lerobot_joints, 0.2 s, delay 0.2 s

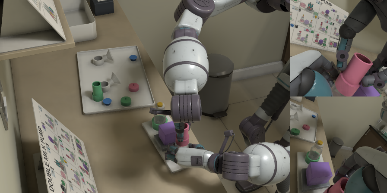R joints 126 -12 -114 49 121 -116 -166, 723 161 151, -1 -5 -100, -71 -70 4, 33, tips 22 30 153, 34 82 154, 9 83 154. L joints 50 18 4 95 76 -87 12, 723 167 74, -29 -80 -53, -94 34 -1, 41, tips 21 -27 153, 34 -89 155, 8 -89 154. Torso joints 438. Base. Camera 1371 1058 1213, -38 -67 -64, -87 50 -1
{"right_j1.pos": 125.7, "right_j2.pos": -12.4, "right_j3.pos": -113.6, "right_j4.pos": 49.2, "right_j5.pos": 120.6, "right_j6.pos": -115.7, "right_j7.pos": -166.1, "right_grip.pos": 27, "right_thumb_x.pos": 21.6, "right_thumb_y.pos": 29.8, "right_thumb_z.pos": 153.0, "right_index_x.pos": 33.7, "right_index_y.pos": 82.2, "right_index_z.pos": 154.0, "right_middle_x.pos": 9.3, "right_middle_y.pos": 83.3, "right_middle_z.pos": 154.4, "left_j1.pos": 49.6, "left_j2.pos": 18.0, "left_j3.pos": 4.4, "left_j4.pos": 95.0, "left_j5.pos": 76.2, "left_j6.pos": -86.7, "left_j7.pos": 12.5, "left_grip.pos": 34, "left_thumb_x.pos": 21.2, "left_thumb_y.pos": -27.3, "left_thumb_z.pos": 152.8, "left_index_x.pos": 33.7, "left_index_y.pos": -88.7, "left_index_z.pos": 154.6, "left_middle_x.pos": 8.4, "left_middle_y.pos": -88.8, "left_middle_z.pos": 154.3, "t1.pos": 437.9, "forward.pos": 0.0, "left.pos": 0.0, "turn_left.pos": 0.0}

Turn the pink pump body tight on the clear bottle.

{"right_j1.pos": 123.9, "right_j2.pos": -11.4, "right_j3.pos": -111.0, "right_j4.pos": 45.9, "right_j5.pos": 125.1, "right_j6.pos": -115.4, "right_j7.pos": -154.3, "right_grip.pos": 13, "right_thumb_x.pos": 22.5, "right_thumb_y.pos": 40.2, "right_thumb_z.pos": 151.2, "right_index_x.pos": 32.7, "right_index_y.pos": 79.1, "right_index_z.pos": 153.6, "right_middle_x.pos": 8.3, "right_middle_y.pos": 79.7, "right_middle_z.pos": 152.8, "left_j1.pos": 49.6, "left_j2.pos": 18.0, "left_j3.pos": 4.4, "left_j4.pos": 94.9, "left_j5.pos": 76.2, "left_j6.pos": -86.7, "left_j7.pos": 12.4, "left_grip.pos": 22, "left_thumb_x.pos": 23.7, "left_thumb_y.pos": -60.3, "left_thumb_z.pos": 142.8, "left_index_x.pos": 31.6, "left_index_y.pos": -70.5, "left_index_z.pos": 150.1, "left_middle_x.pos": 7.9, "left_middle_y.pos": -72.1, "left_middle_z.pos": 148.9, "t1.pos": 437.9, "forward.pos": -0.1, "left.pos": 0.0, "turn_left.pos": 0.0}
